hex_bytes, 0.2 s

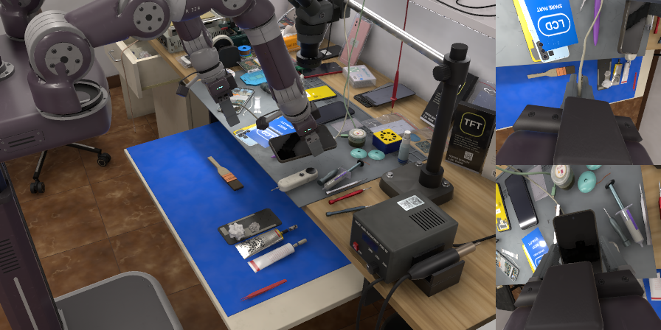R 137 774 1148, 30 87 39, 37 27 -89, 78. L -59 754 1213, 35 92 -15, 24 -24 -94, 9. Camera 854, -2 60 80, 100 3 0

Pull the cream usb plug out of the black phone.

81780087069A80F75F45D8297057BE904846886FEC
